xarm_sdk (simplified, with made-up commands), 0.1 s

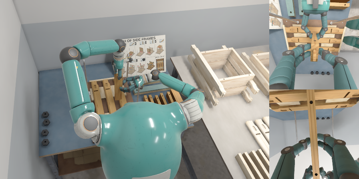R 448 -11 205, 0 95 -30, -100 0 1, 13, tips 0 -16 145, 12 14 146, -12 14 146. L 449 11 318, 0 0 -100, -100 2 0, 17, tips 0 18 146, 12 -15 147, -12 -16 147. Base. Camera -523 226 1360, 62 -21 -76, -25 -97 7
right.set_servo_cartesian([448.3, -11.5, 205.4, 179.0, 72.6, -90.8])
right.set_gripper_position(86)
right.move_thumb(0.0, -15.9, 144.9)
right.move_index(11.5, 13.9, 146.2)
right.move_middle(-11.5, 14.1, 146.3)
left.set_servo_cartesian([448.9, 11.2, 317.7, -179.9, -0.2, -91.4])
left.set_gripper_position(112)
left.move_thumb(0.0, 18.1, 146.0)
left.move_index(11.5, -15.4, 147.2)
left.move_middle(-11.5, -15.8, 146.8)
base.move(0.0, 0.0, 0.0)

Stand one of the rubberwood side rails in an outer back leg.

right.set_servo_cartesian([448.1, -11.6, 206.2, 179.1, 72.7, -90.8])
right.set_gripper_position(0)
right.move_thumb(0.0, -4.9, 140.5)
right.move_index(11.5, 4.4, 142.2)
right.move_middle(-11.5, 4.6, 142.3)
left.set_servo_cartesian([448.8, 11.2, 317.6, -179.9, -0.2, -91.4])
left.set_gripper_position(0)
left.move_thumb(0.0, -6.2, 133.8)
left.move_index(11.5, 3.9, 138.9)
left.move_middle(-11.5, 1.5, 139.7)
base.move(-0.1, 0.0, 0.0)
